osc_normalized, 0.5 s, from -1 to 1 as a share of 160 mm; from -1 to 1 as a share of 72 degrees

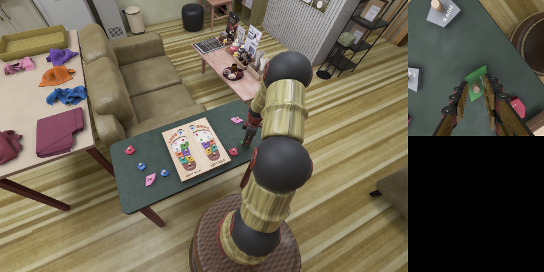R 425 -364 38, 0 0 -100, -72 69 0, 28. Base. Camera 39 150 967, 49 -28 -83, -50 -87 0

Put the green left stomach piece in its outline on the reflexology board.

[0.001, 0.003, -0.015, 0.000, 0.000, 0.000, 0.90, 0.000, 0.000, 0.000]
